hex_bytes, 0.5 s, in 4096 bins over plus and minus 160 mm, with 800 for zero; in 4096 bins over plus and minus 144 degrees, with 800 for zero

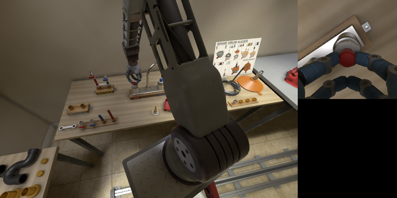R -98 578 589, 0 100 0, -93 0 37, 18, tips 19 -17 147, 18 17 146, -18 5 142, -18 -6 143. Base. Head -28 54. Camera 721, 0 81 59, 100 0 0

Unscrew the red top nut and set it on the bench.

8848C58028027FF498FAD800800800800800800800800800800800800800800800800800
